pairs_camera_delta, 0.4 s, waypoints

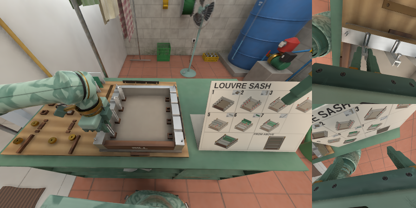R 388 -8 252, 1 65 76, 99 7 -7, 110. L -197 94 417, 1 65 76, 1 -76 65, 14. Base. Head 5 50. Camera 1246, 0 -64 -77

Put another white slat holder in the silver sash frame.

R: position x=+0 y=+0 z=+0 | L: position x=+0 y=+1 z=+1 rotation rx=+0.1 ry=+0.0 rz=+0.0 grip=+20 | base forward=+0 left=+0 turn_left=+0.0
